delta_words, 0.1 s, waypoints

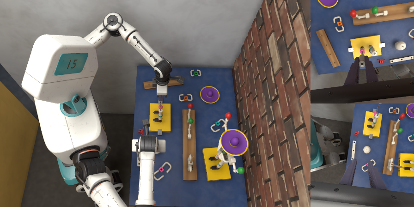R -12 1176 365, 1 97 26, 100 0 -2, 34. L 44 1252 654, 0 100 0, -2 0 -100, 16. Base. Camera 1474, 1 90 44, 100 -1 0

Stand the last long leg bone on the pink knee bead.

R right 0 tipaway 1 L down 11 tipaway 0 close 16 B500500500
